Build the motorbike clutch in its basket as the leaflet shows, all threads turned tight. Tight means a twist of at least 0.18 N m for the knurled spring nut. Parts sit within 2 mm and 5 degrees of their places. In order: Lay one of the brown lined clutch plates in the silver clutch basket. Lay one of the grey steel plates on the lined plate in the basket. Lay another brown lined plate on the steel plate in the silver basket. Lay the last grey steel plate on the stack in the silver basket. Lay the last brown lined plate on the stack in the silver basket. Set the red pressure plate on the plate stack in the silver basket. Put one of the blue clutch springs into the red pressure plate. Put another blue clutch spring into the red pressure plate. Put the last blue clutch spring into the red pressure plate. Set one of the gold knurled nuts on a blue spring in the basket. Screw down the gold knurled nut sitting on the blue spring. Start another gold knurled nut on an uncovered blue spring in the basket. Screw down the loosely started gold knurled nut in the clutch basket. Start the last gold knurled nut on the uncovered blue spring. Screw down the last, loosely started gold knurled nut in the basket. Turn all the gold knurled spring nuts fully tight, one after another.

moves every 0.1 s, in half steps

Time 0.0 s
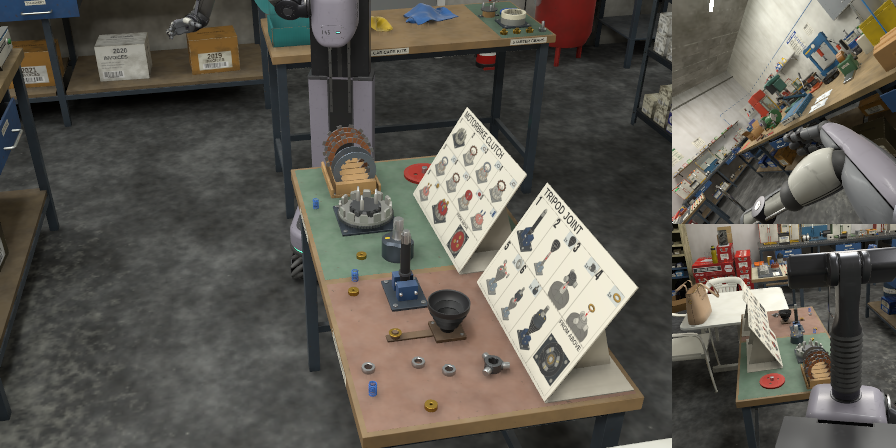C531 R365694905540492409409504459081t513490603i518589604m503590605r489590602e407638938

R502498499
B500499501
B501497503
B503493506
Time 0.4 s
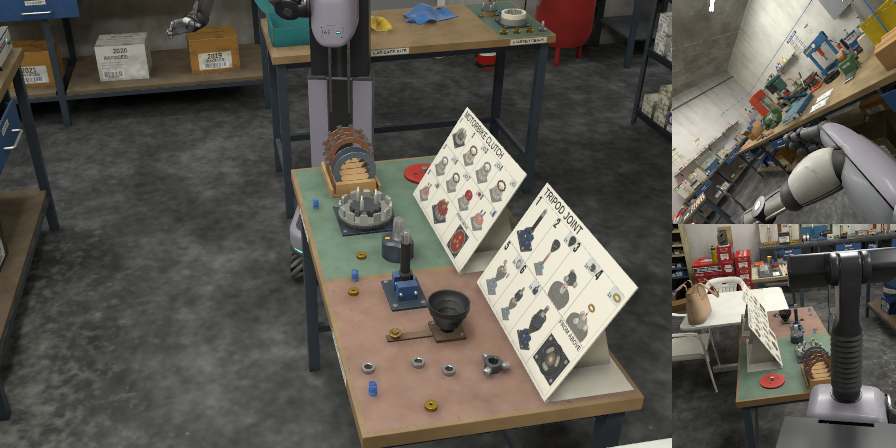C531 R364693904541491409409504459081t513490603i518589604m503590605r489590602e406638938

B504489509
B505485512
B506482515
B507479517
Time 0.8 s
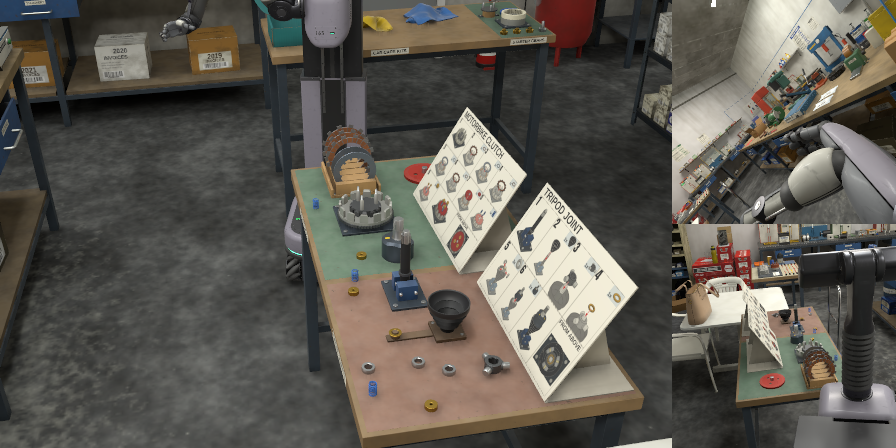C531 R360693897545491411411504455081t513490603i518589604m503590605r489590602e401638934

B509475520
B510472523
B511469526
B512466529
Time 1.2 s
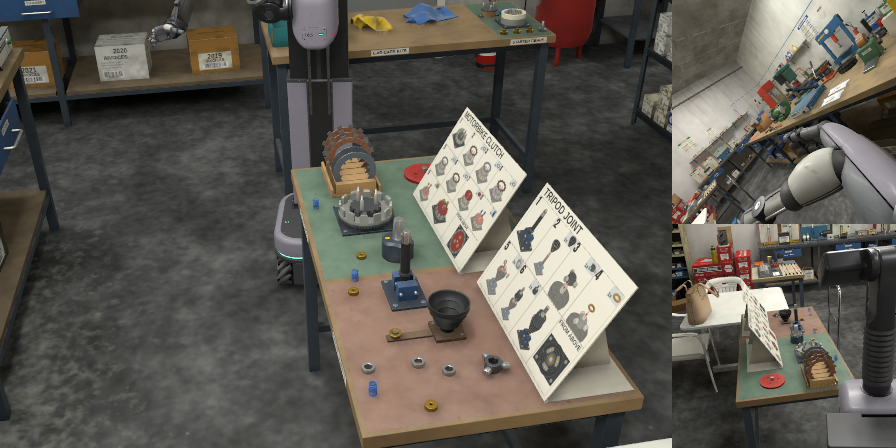C531 R353693887550491414414504450081t513490603i518589604m503590605r489590602e391638925

B514463532
B515460534
B516457536
B517454538
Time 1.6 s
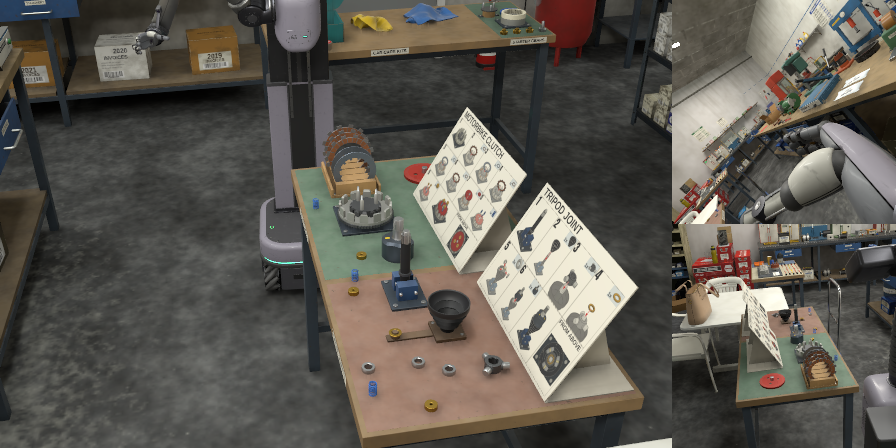C531 R345693868558491419419504441081t513490603i518589604m503590605r489590602e379638910

B518451541
B519449543
B520447545
B522445547
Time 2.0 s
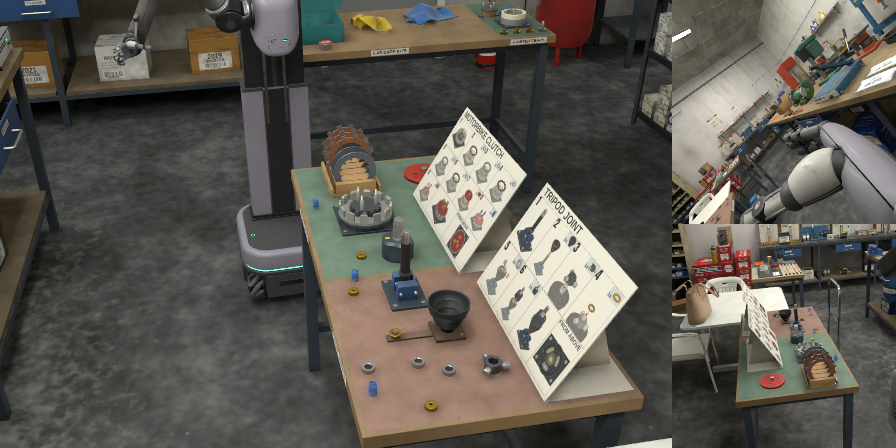C531 R336693844568491428428504431081t513490603i518589604m503590605r489590602e365638890

B523442549
B523440550
B523438552
B524437553
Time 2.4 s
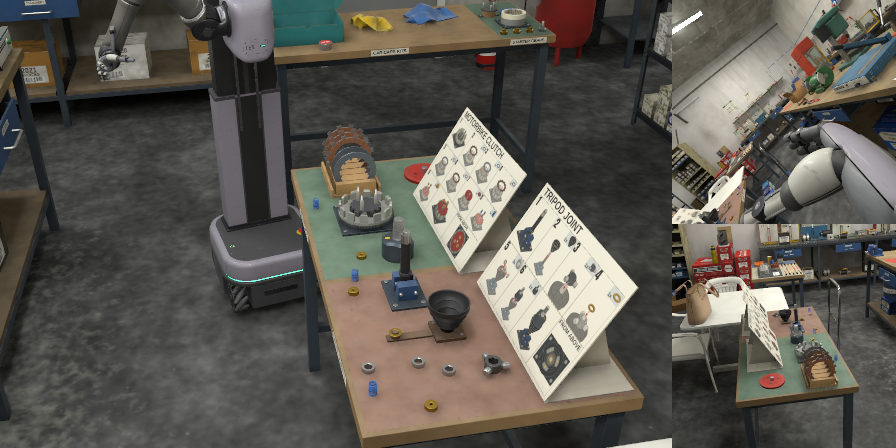C531 R329693810580491441441504420081t513490603i518589604m503590605r489590602e351638864

B525436554
B526434556
B527433557
B527432558
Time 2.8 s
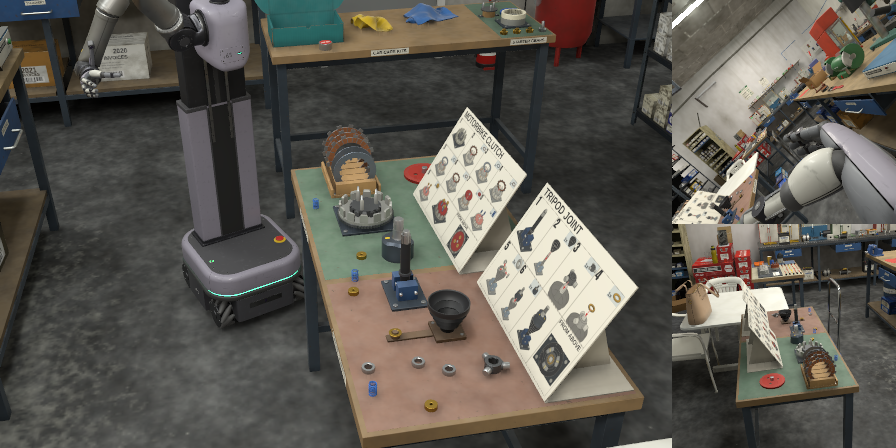C531 R329693780588491453453504412081t513490603i518589604m503590605r489590602e342638833

B527431558
B527430559
B528430560
B528430560
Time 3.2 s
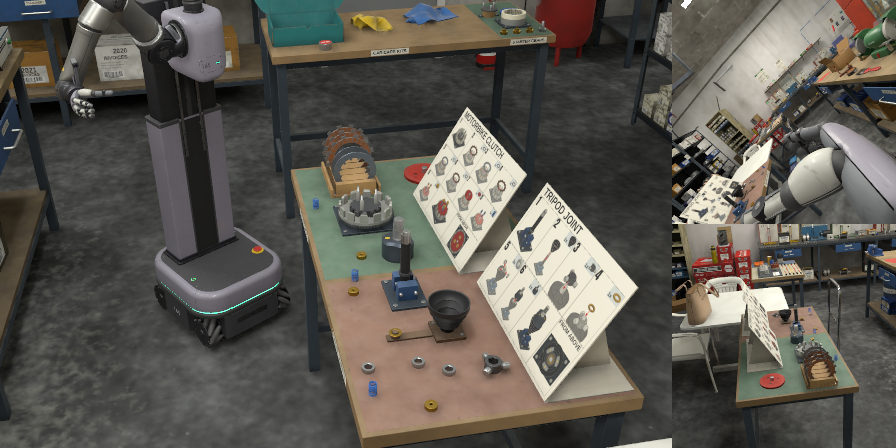C531 R335693741596491472472504404081t513490603i518589604m503590605r489590602e337638799

B528429560
B528429560
B528429560
B528430559
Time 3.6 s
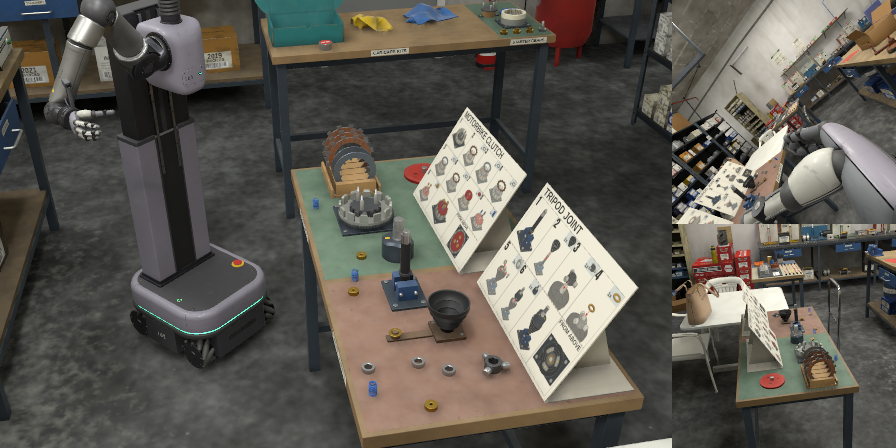C531 R347693706599491490490504401081t513490603i518589604m503590605r489590602e339638764

B528430559
B527431559
B527432558
B526433557
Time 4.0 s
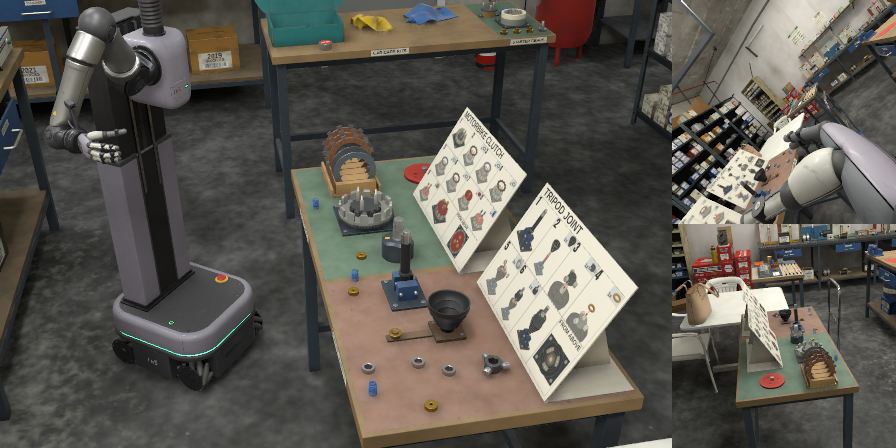C531 R365693676599491507508504400081t513490603i518589604m503590605r489590602e347638731

B526434556
B525435554
B525437553
B524439552
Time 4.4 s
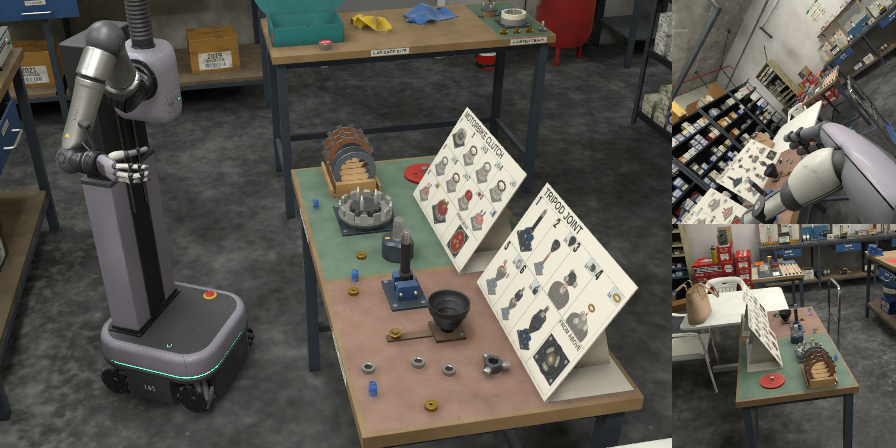C531 R387693650597491524524504403081t513490603i518589604m503590605r489590602e359638701

B523440551
B522442549
B521444547
B520447545
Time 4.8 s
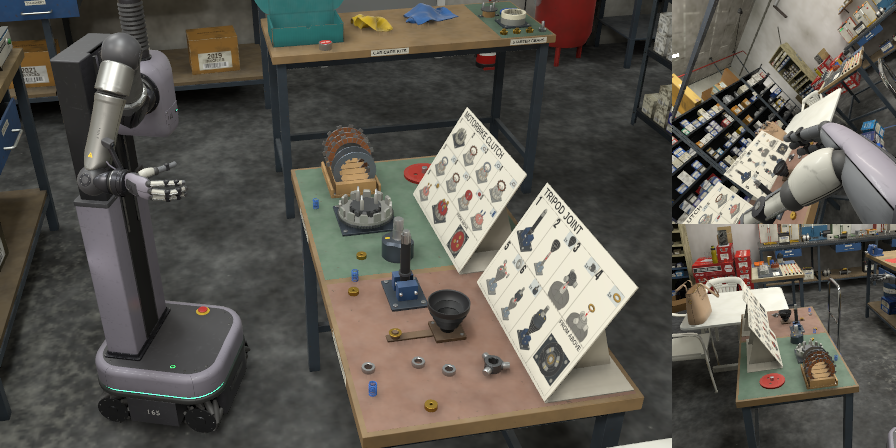C531 R409693631592491538538504408081t513490603i518589604m503590605r489590602e375638677

B520449543
B519452541
B517454539
B516457536
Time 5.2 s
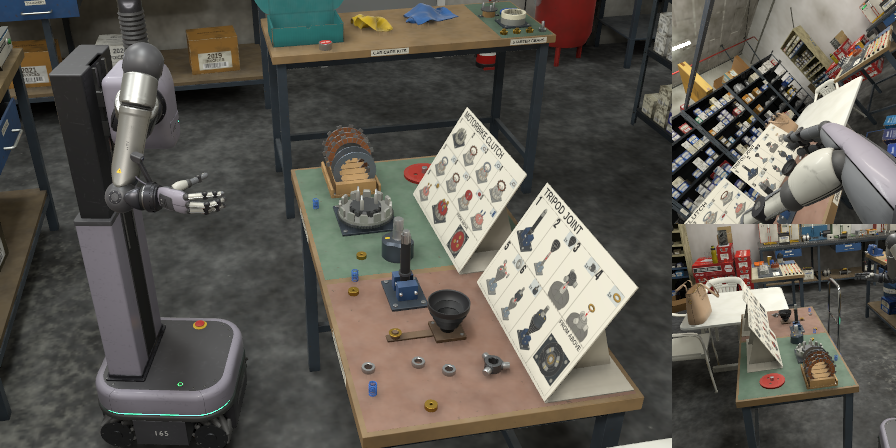C531 R430694618587492549549504413081t513490603i518589604m503590605r489590602e390638659

B515459534
B514462532
B512465529
B511469526
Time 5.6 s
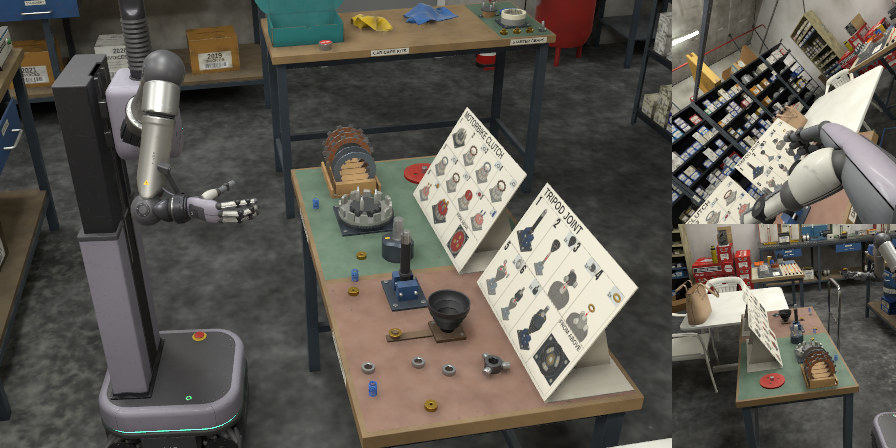C531 R446694609582491557557504418081t513490603i518589604m503590605r489590602e404638646

B510472523
B509476521
B508479518
B506482515
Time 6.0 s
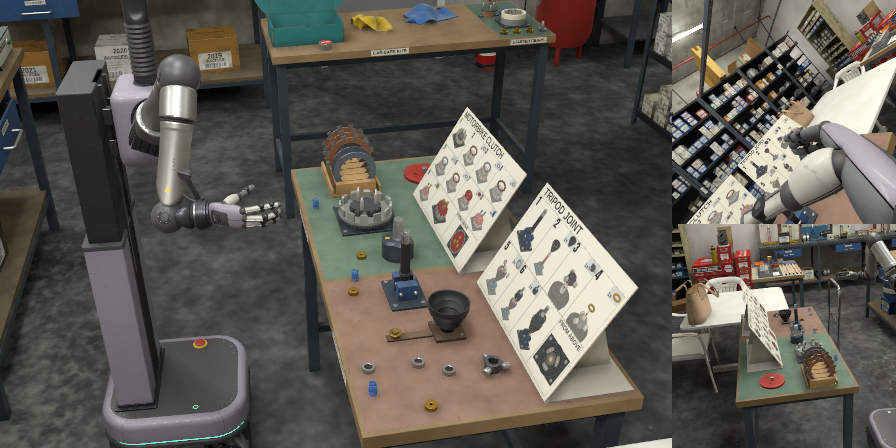C531 R457694605579491561561504421081t513490603i518589604m503590605r489590602e414638638

B505485512
B504489509
B502492506
B501496503
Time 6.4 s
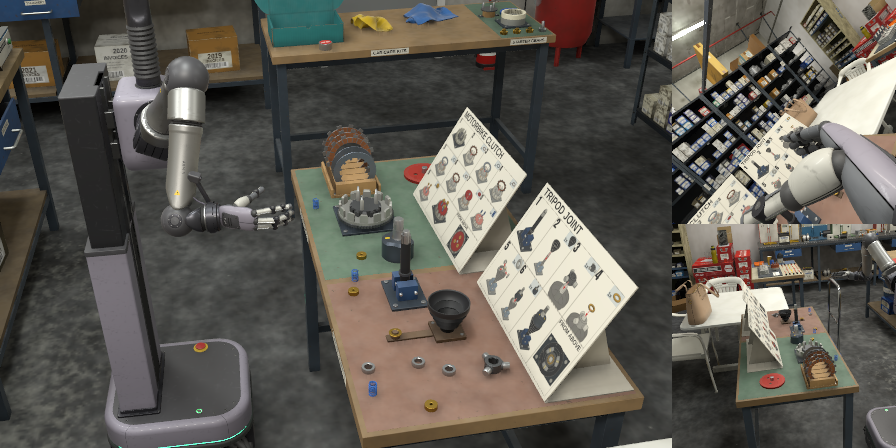C531 R462694603577492563564504423081t513490603i518589604m503590605r489590602e418638635

hold
hold
hold
hold
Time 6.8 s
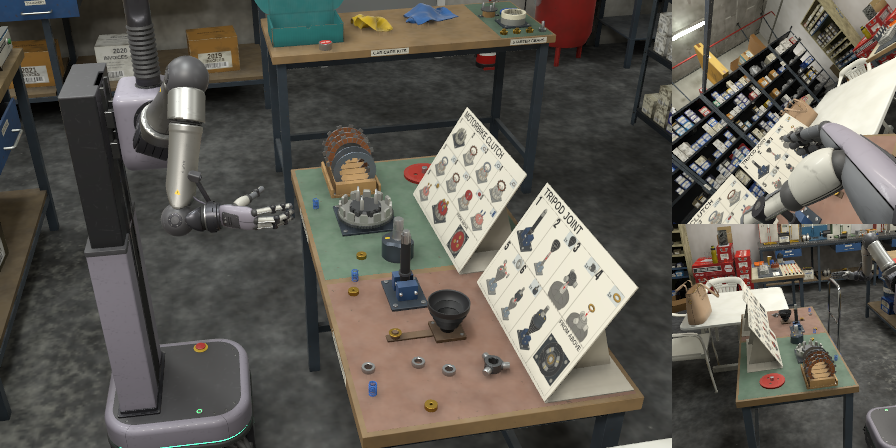C531 R462693603577491563564504423081t513490603i518589604m503590605r489590602e418638634

hold
hold
R504498507497500499500
R513498513495498497500
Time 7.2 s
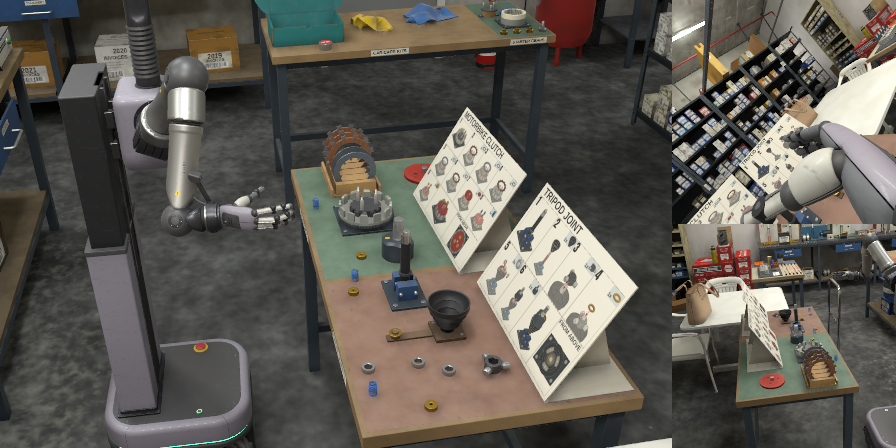C531 R462693603577491563564504423081t513490603i518589604m503590605r489590602e418638634

R524500522492498496500
R536500532492496494500
R548500543487496492500e502496506
R558500555484494490500e500496506
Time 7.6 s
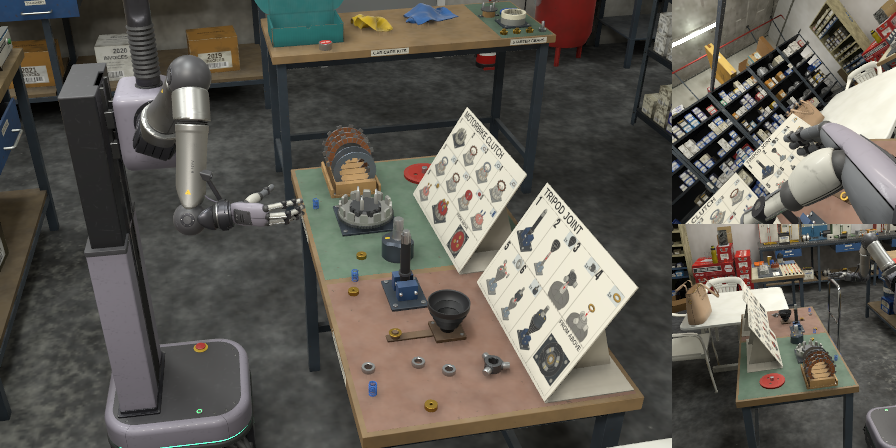C531 R469694608575492565565497424081t513490603i518589604m503590605r489590602e419638635

R567500569482494489500e500496506
R575500581479492488500e505496509
R580500596479492486500e507498508
R583500612477490487500e507498508
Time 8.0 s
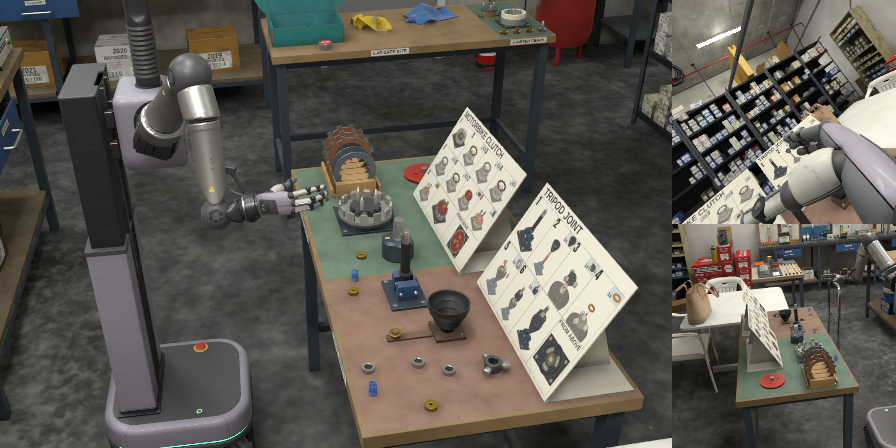C531 R479694619572495569568485428081t513490603i518589604m503590605r489590602e420637637

R583502626475490489500e509500508
R580502640475488489500e511502507
R574504655476486491500e511506503
R566506670477484493500e514512498
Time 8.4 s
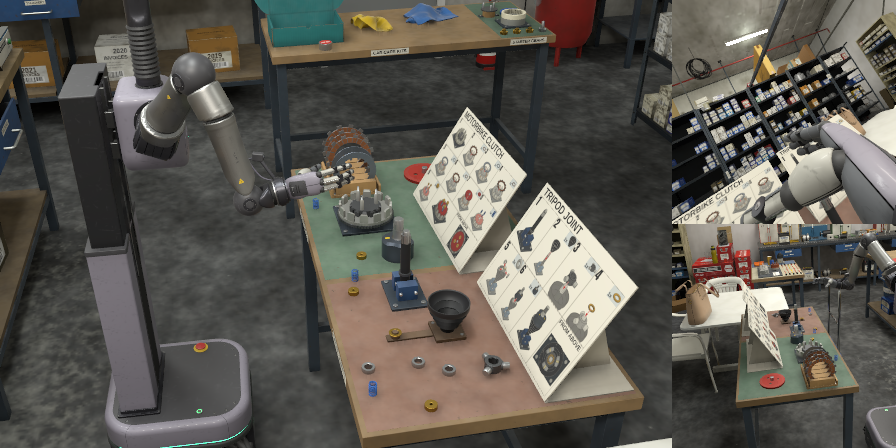C531 R494695644567500574571470436081t513490603i518589604m503590605r489590602e421637638

R555508682475480495500e515516493
R542512692472476499500e517522488
R526518702466468500500e519530481
R510524709461460502500e524538477
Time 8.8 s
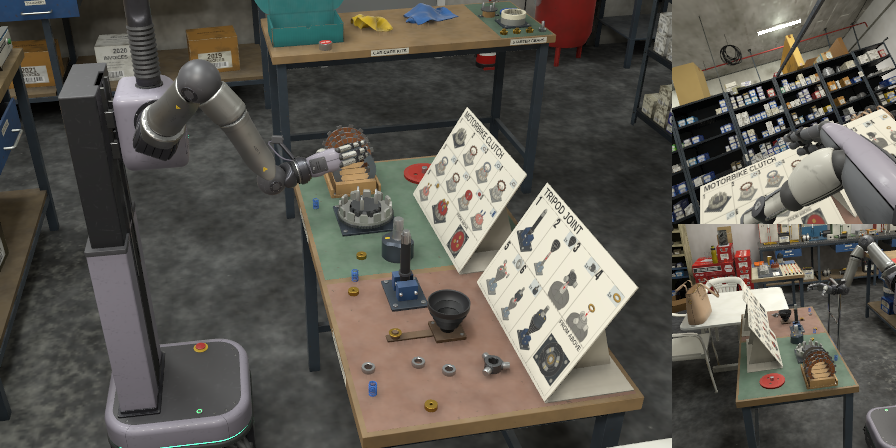C531 R501697671558510581577462449081t513490603i518589604m503590605r489590602e424640636

R488528712453450503500e525542475
R466528711443442500500e525546475
R446526701435434494500e522548472
R429520683429430483500e524550475
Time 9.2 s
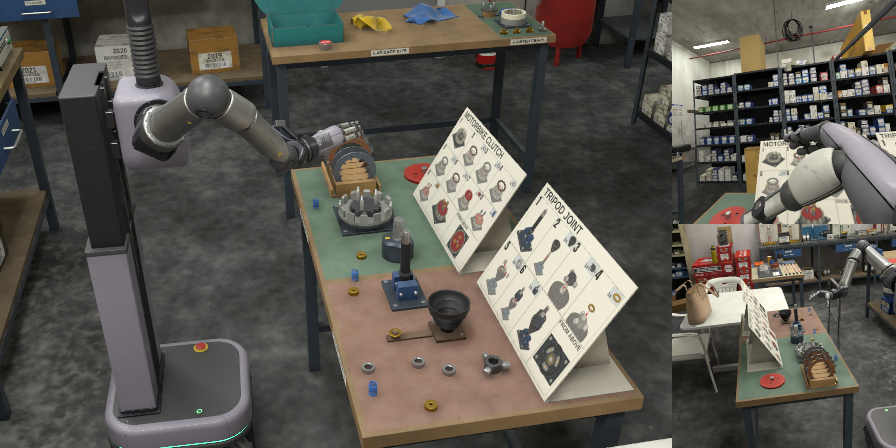C531 R495704709529539587587452493081t513490603i518589604m503590605r489590602e428647633

R419510659426426472500e519550475
R416500629426426459500e517550475
R419492598427428450500e513548475
R427486566430432441500e509548476
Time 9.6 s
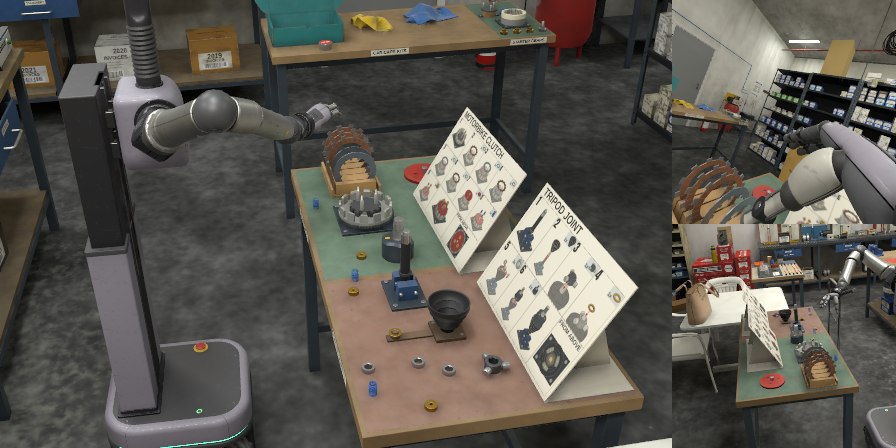C531 R482705730508569572567443548081t513490603i518589604m503590605r489590602e432655629

R439482539433438438500e507546477
R455480517435444435500e505544477
R470478497437450436500e504540480
R481476481442454437500e502538480
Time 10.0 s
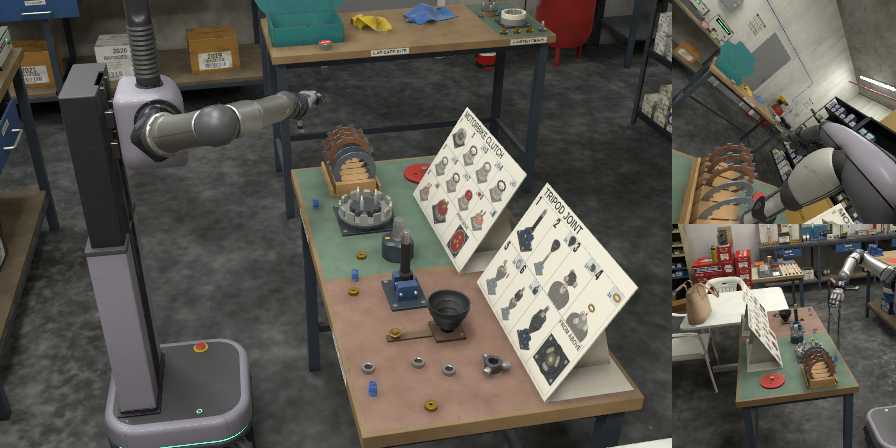C531 R475703732515586549531449580081t513490603i518589604m503590605r489590602e432661626

R492474469445460442500e499530484
R500472460450466445500e497528484
R505472456452472450500e498526486
R508472455457476457500e499522490
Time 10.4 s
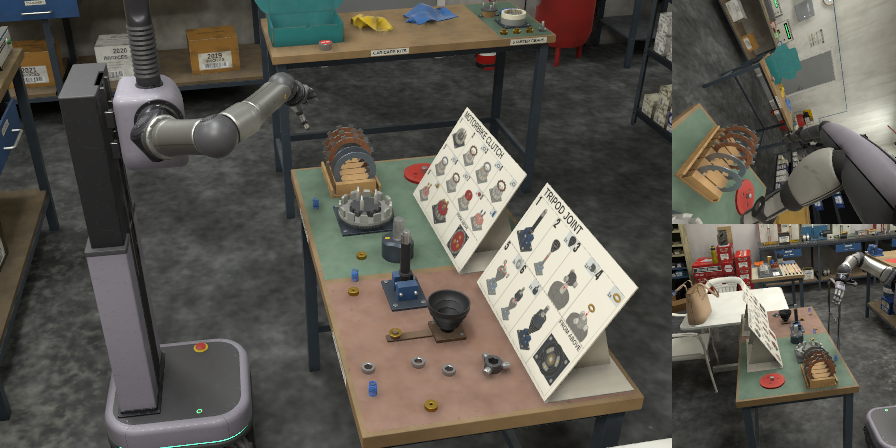C531 R475698725538589526497473596081t513490603i518589604m503590605r489590602e432666623

R510474455462480462500e496520489
R511476456467484469500e494514489
R508480461472488473500e495512491
R506482468476492478500e496508493
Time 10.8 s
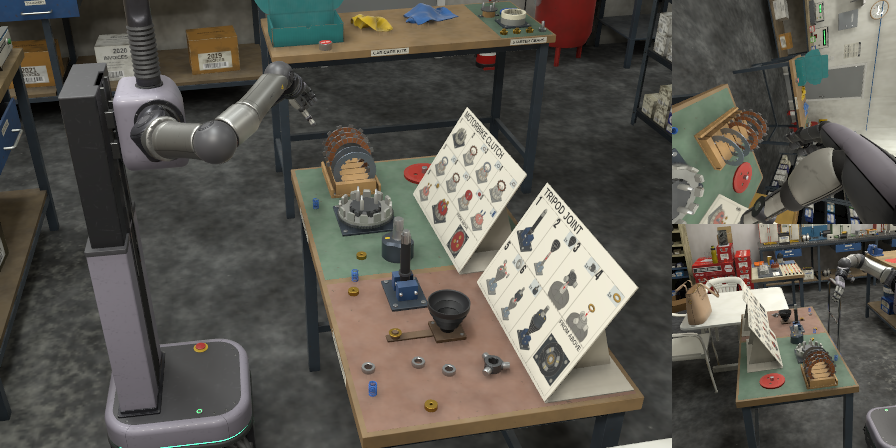C531 R478694717552584514485493599081t513490603i518589604m503590605r489590602e431669622

R505486477482494485500e496504495
R504490486e496502495
R502494493494498496500e499502498
hold
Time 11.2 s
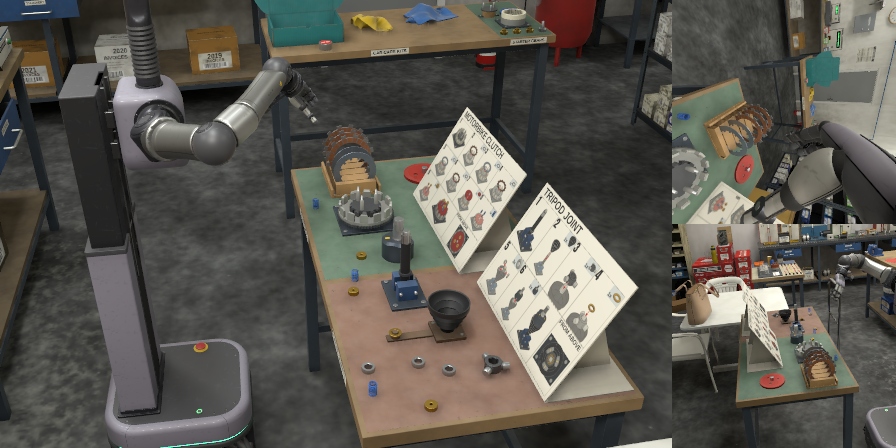C531 R478693714556582510483500598081t513490603i518589604m503590605r489590602e431669621

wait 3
R499500503
hold
R497500505
hold
hold
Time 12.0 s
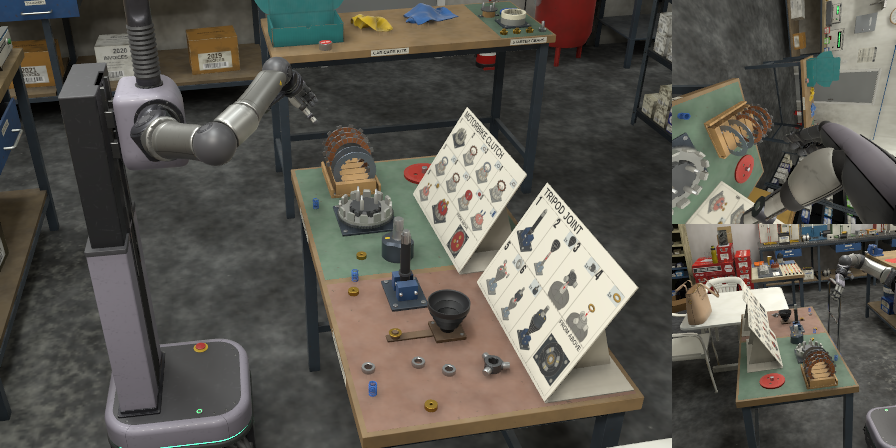C531 R478693714556582510482500598081t513490603i518589604m503590605r489590602e431669621

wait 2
R499502503
R499512503e500514500
R499528503e500530500
R499546503e499546498
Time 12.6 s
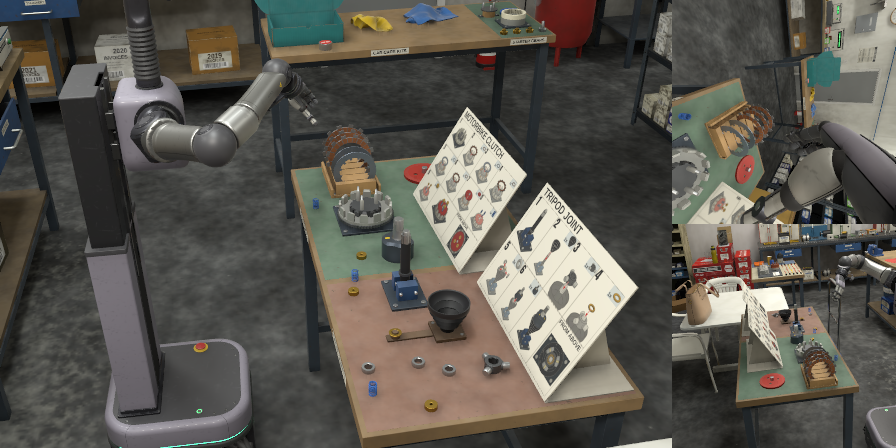C531 R478694714556582510482500598081t513490603i518589604m503590605r489590602e431671621

R501560502e499554496
R501558502e497554499
R499558503e497556499
R499556503e497558499
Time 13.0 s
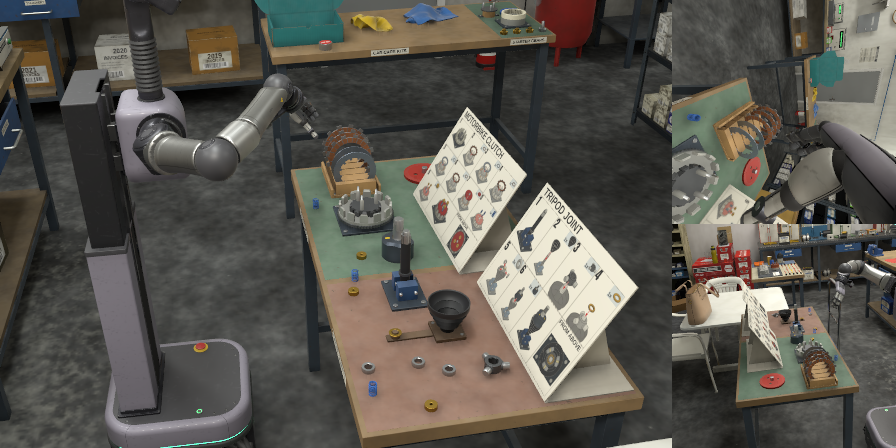C531 R478703714556582510482500598081t513490603i518589604m503590605r489590602e431680621

R499558503e499560498
R499558503e499558498
R498554501e499556498
R498550501e499554498
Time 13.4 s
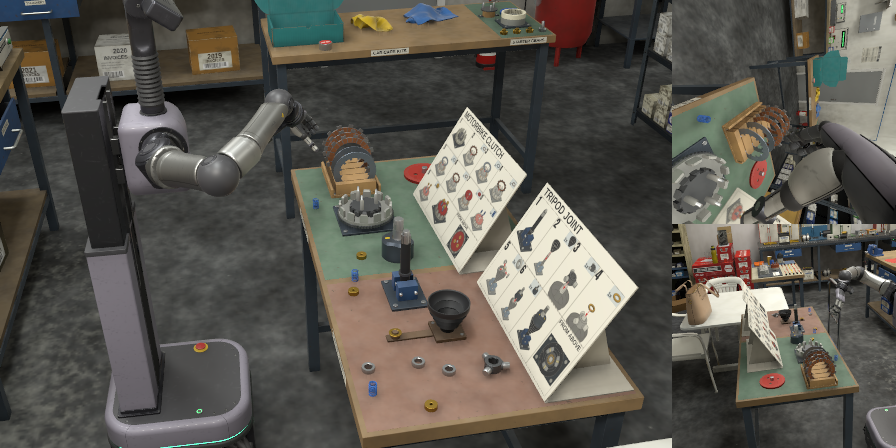C531 R478713714556582510482500598081t513490603i518589604m503590605r489590602e431689621

R499548503e500552500
R499544503e500550500
R499532503e501542502
hold
